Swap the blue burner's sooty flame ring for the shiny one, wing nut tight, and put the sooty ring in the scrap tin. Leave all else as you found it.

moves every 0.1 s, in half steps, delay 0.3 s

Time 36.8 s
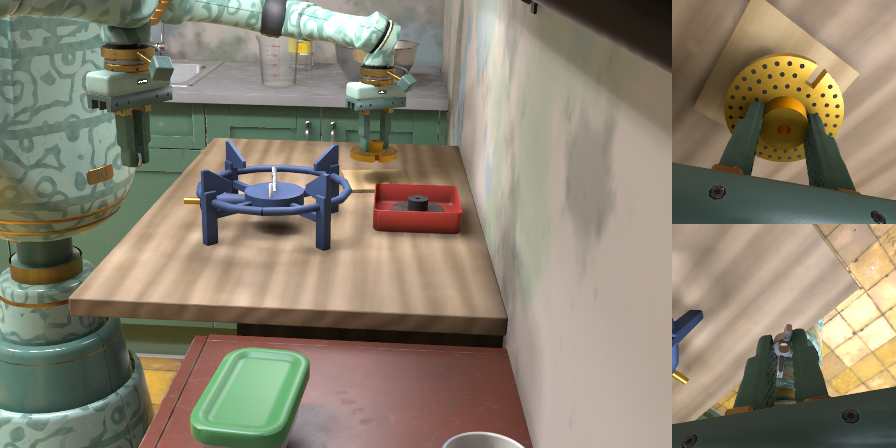C520 R432576524500600501443500418014e391510465 L521596641499600499410499455033e469539692

L446450420498506500500
L439464414500506500500
L437478410500506500500
L435486408500506500500
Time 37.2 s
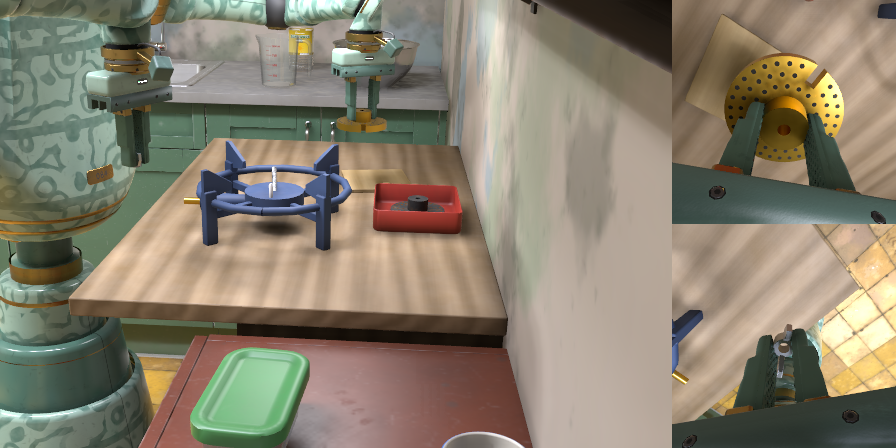C520 R432576524500600501443500418014e391510465 L513580629500600499409499459033e471535690

L435490408498506500500
L437494408498506500500
L437496410500506500500
L435496410500506500500
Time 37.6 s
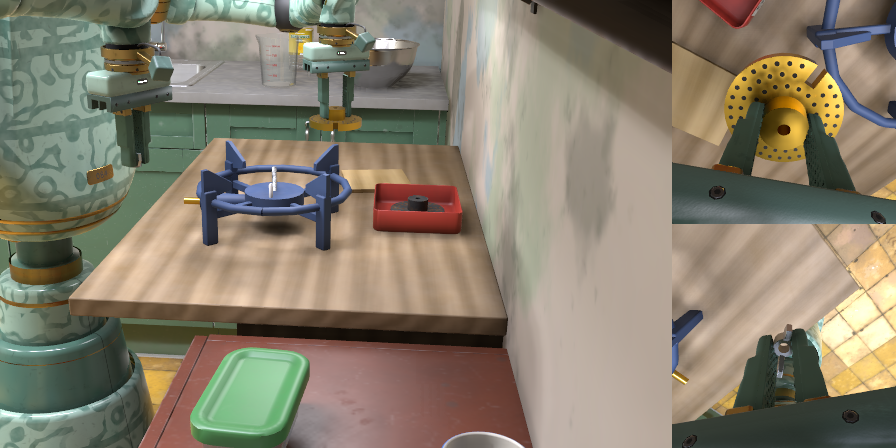C520 R432576524500600501443500418014e391510465 L499576611500600500407500463033e478535681

L435496410498506502500
L437500412498506502500
L446510426e516514419
L456522441500502500500e508522436
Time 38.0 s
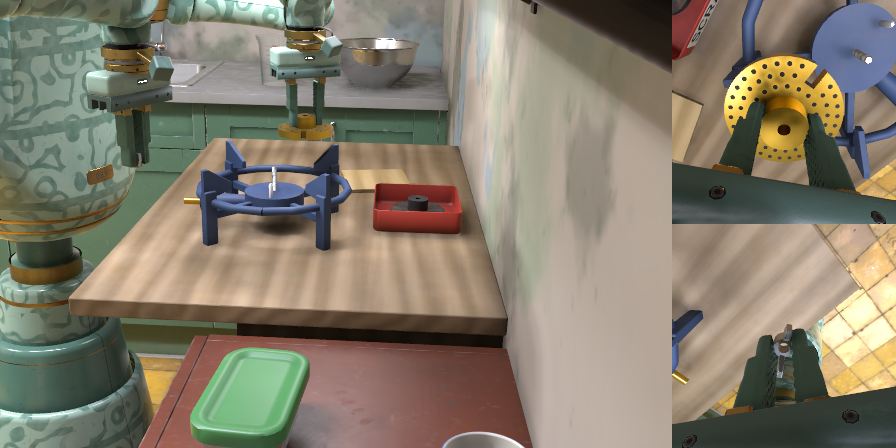C520 R432576524500600501443500418014e391510465 L486576592500600500406500467033e485535666

L473532465
L488532486
L498520498
hold
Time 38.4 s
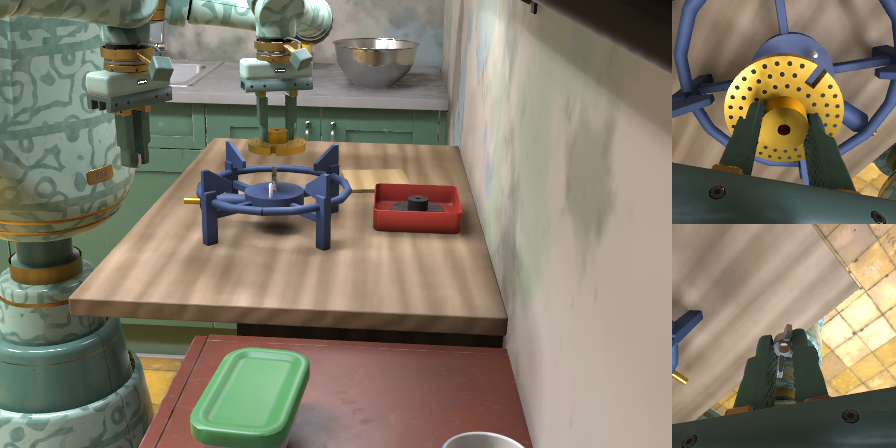C520 R432576524500600501443501418014e391510465 L476580578499600500405500470033e489537649

L500496500
hold
hold
L500502500
L500506500
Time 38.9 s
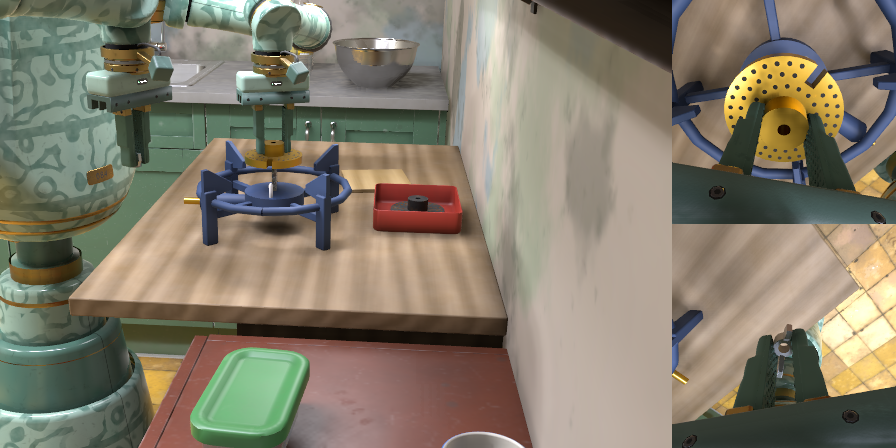C520 R432576524500600501443501418014e391510465 L475584577499600500405499470033e488541647

L498508500
L498508500
L498508500
L500508500
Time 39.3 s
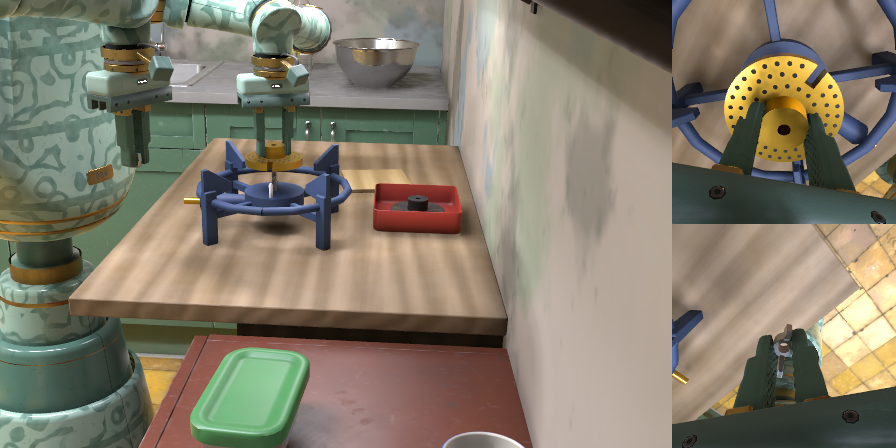C520 R432576524500600501443501418014e391510465 L475585577499600500405499470033e488542647

L500508500
L498508500
L498508500
L498508502
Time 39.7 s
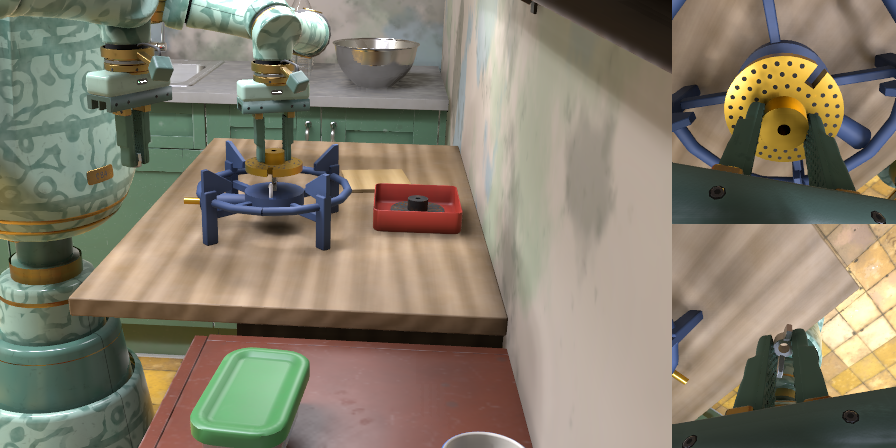C520 R432576524500600501443501418014e391510465 L475588577499600500405499470033e488543647

L498508502
L498508500
L500508500
L500508500
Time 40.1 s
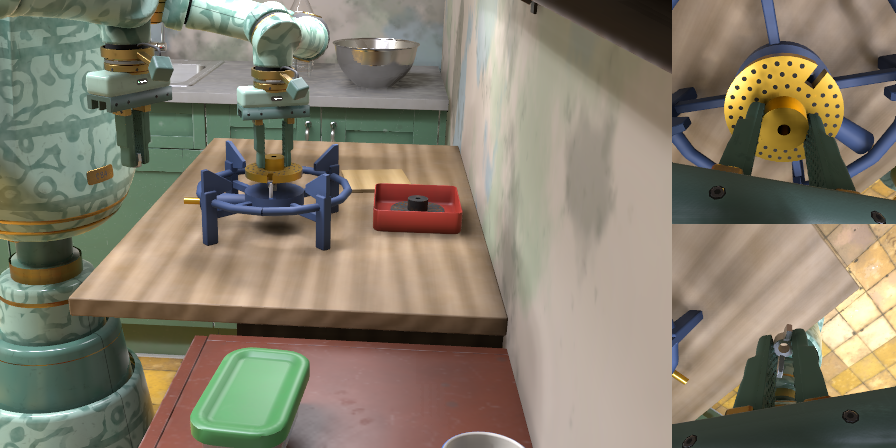C520 R432576524500600501443501418014e391510465 L475590577499600500405499470033e487546648

L498508500
L498508500
L498508502
L498508502
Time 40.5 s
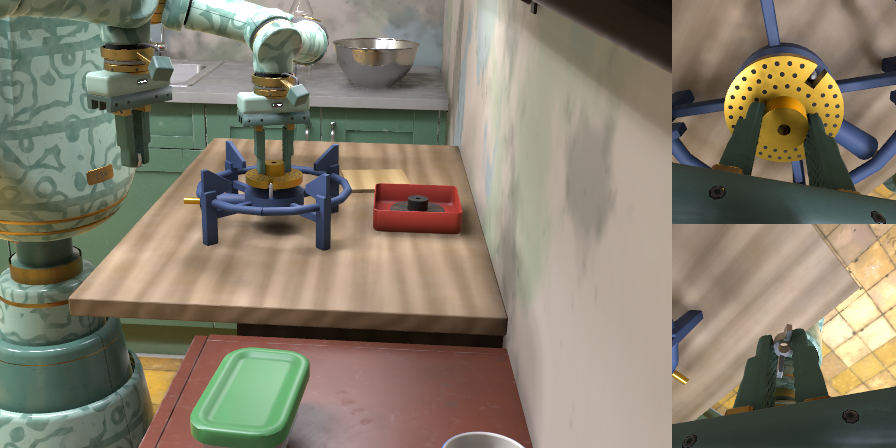C520 R432576524500600501443501418014e391510465 L475593576499600500405499470033e487547648

L498508500
L500508500
L500508500
hold
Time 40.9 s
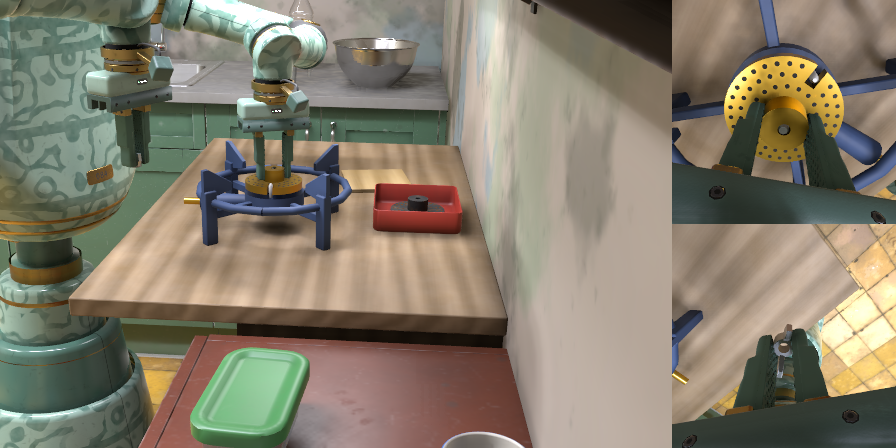C520 R432576524500600501443501418014e391510465 L475595576499600500405499470033e486549648

hold
L498502500500502500519
hold
hold
hold
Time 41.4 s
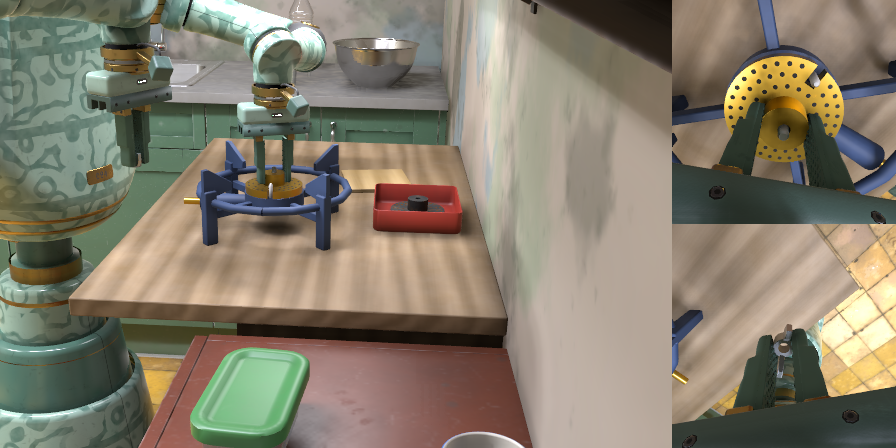C520 R432576524500600501443501418014e391510465 L475597576499600500405499470033e486550648

L500496502
L500478502e502492498
R502500504 L500454500
R512500516 L498428502
R527500531 L502416510
